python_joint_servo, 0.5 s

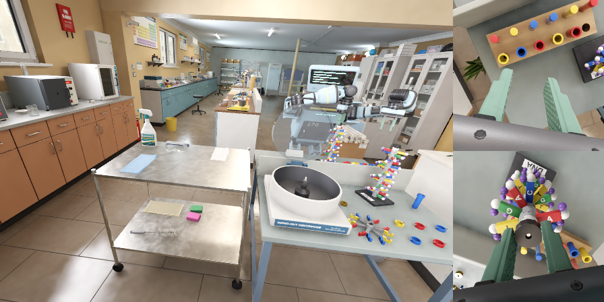R joints 137 9 -74 89 -74 108 -137, 449 13 330, 0 1 -100, -67 74 1, 29. L joints 144 50 -86 99 -77 95 20, 536 249 334, 21 -13 -97, -52 -85 0, 36. Torso joints 345. Base. Camera 1801 -595 618, -91 -10 -40, -14 99 6
right.servo_j([2.390, 0.154, -1.292, 1.545, -1.291, 1.878, -2.399])
right.gripper.move(0.029)
left.servo_j([2.513, 0.870, -1.502, 1.723, -1.339, 1.652, 0.348])
left.gripper.move(0.036)
torso.move(0.345)
base.move(0.000, 0.000, 0.000)

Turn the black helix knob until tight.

right.servo_j([2.497, 0.180, -1.432, 1.548, -1.191, 1.766, -2.130])
right.gripper.move(0.000)
left.servo_j([2.510, 0.869, -1.503, 1.722, -1.340, 1.651, 0.347])
